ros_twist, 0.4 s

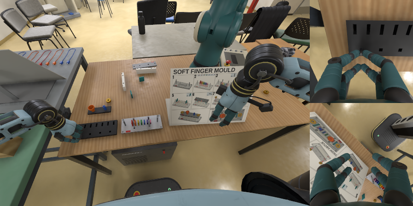R 328 -283 210, 0 0 -100, -72 69 0, 48, tips 19 -32 131, 19 32 131, -19 32 131, -19 -32 131. L 392 336 39, 0 0 -100, 1 -100 0, 4, tips 19 9 131, 19 -11 131, -19 -7 131, -19 6 131. Base. Camera 126 -10 592, 60 -8 -79, -13 -99 0

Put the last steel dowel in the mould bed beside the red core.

right_twist: {linear: {x: 0.000, y: 0.000, z: 0.000}, angular: {x: 0.00, y: 0.00, z: 0.00}}
right_gripper: {position: 0.048}
right_thumb: {thumb_x: 0.000, thumb_y: 0.000, thumb_z: 0.000}
right_index: {index_x: 0.000, index_y: 0.000, index_z: 0.000}
right_middle: {middle_x: 0.000, middle_y: 0.000, middle_z: 0.000}
right_ring: {ring_x: 0.000, ring_y: 0.000, ring_z: 0.000}
left_twist: {linear: {x: 0.001, y: -0.005, z: 0.001}, angular: {x: 0.00, y: 0.00, z: 0.00}}
left_gripper: {position: 0.000}
left_thumb: {thumb_x: 0.000, thumb_y: 0.000, thumb_z: 0.000}
left_index: {index_x: 0.000, index_y: 0.000, index_z: 0.000}
left_middle: {middle_x: 0.000, middle_y: 0.000, middle_z: 0.000}
left_ring: {ring_x: 0.000, ring_y: 0.000, ring_z: 0.000}
cmd_vel: {linear: {x: 0.000, y: 0.000}, angular: {z: 0.000}}
